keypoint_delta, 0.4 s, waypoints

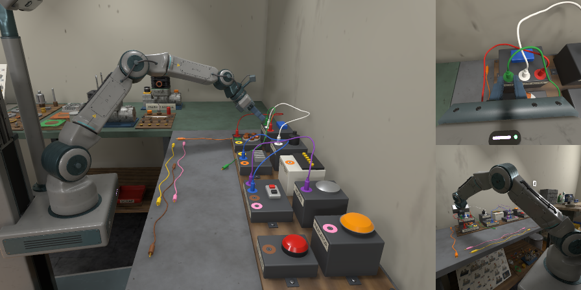R 181 364 1226, 72 70 3, 4 -1 -100, 20. Camera 495, 0 37 93, 100 0 0

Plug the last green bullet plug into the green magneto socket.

R390435489474518513481519514
